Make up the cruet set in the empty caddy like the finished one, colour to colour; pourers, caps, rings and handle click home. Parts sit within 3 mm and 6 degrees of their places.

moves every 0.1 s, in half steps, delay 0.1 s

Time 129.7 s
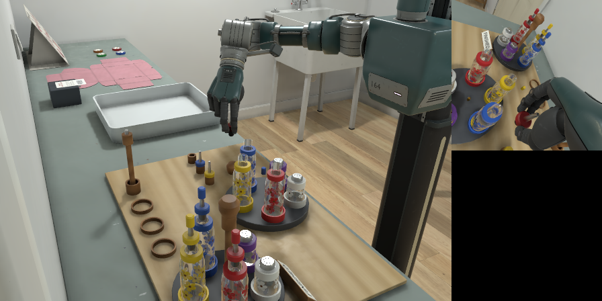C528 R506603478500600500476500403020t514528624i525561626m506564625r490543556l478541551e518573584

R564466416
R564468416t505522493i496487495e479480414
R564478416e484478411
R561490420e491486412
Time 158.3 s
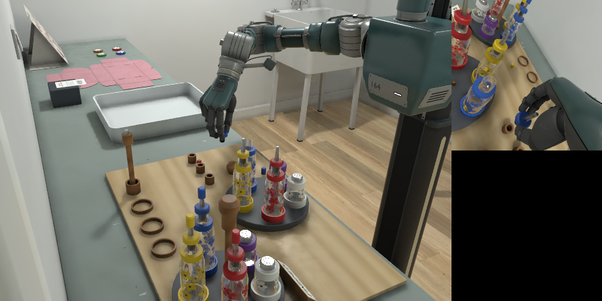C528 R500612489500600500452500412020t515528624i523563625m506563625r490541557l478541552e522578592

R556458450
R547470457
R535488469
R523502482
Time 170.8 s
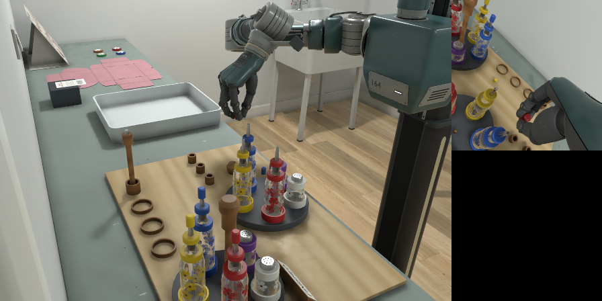C528 R511593473500600500419500441003t516537624i524553626m506559625r490542557l478541552e512569565

R566472411500494500500
R564486414500494500500
R552510428498494500500e505496426
R538532449498494500500e506506454
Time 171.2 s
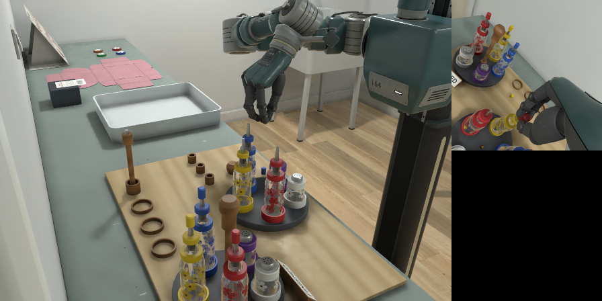C528 R524588454500600500423500437004t515537624i524553626m506558625r490543556l478541551e511565543

R522540474
R510536490500498500500
R506520497
hold
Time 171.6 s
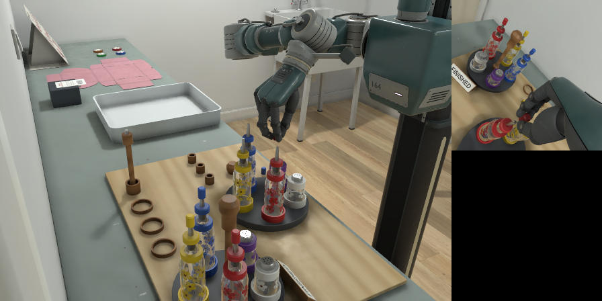C528 R529595447500600500424500435004t515537624i524553626m506558625r490543556l478541551e512567536

R504500497
hold
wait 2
R504502499t499509497l500501499
R506506499
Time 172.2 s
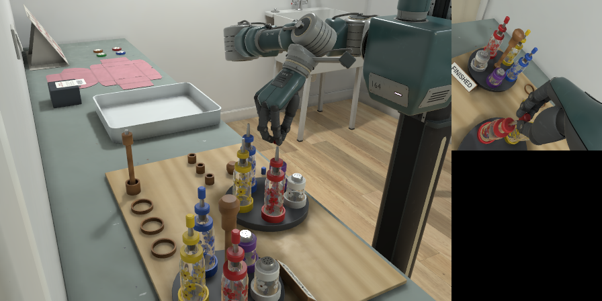C528 R529596447500600500424500435004t515537624i524553626m506558625r490543556l478541551e512568536

R506510499
R506510499
R504510499t500508498l500500501
R504510499
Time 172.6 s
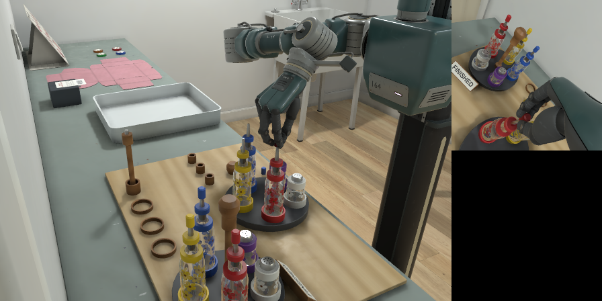C528 R530598447500600500424500435004t514537624i524553626m506558625r490543556l478542551e512569536

R502512500
R502512500
R502512500
R504510499
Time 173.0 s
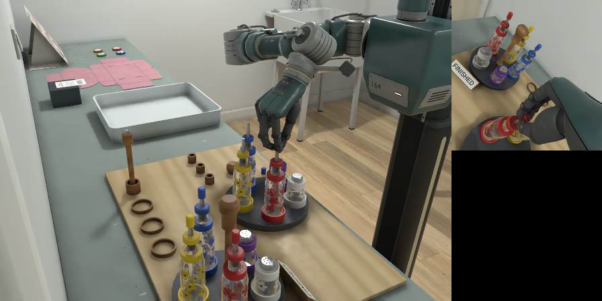C528 R530600447500600500424500435004t514537624i524553626m506558625r490543556l478542551e512570536

R504510499
R502512500
R502500500t500509497
Rt500510497m500494498
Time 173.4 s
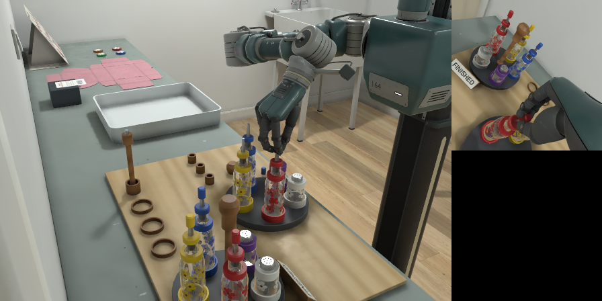C528 R530602447499600500424499435004t514537625i524552625m506558624r490543556l478542551e513572537

Rm500495498l501500500
Rm500493498
R504500499
hold
Rt501509497m500494497
Rt500504499i500499500m500497499
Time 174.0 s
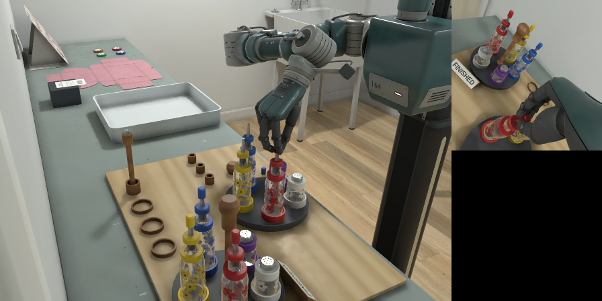C528 R530602447500600500424500435004t514537624i524552625m506558625r490543556l478542551e513571536

R502498500t500499500i500501500m500501500
R502496500i500501500
R502496498t500498500i500502500m500502500
R502488498t500498500i500503500m500502500
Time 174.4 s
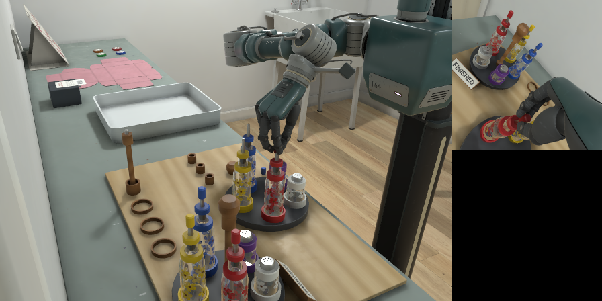C528 R530601447500600500424500435007t514535625i524554626m506560626r490543556l478542551e512571536

R504480499t500496500i500504500m500504500
R500476498i500509500m500505500r500499502l500498503
R497478496t501498500i500507500m500502500r500498506l500499503
R497484496m500499500r500499505l500499504
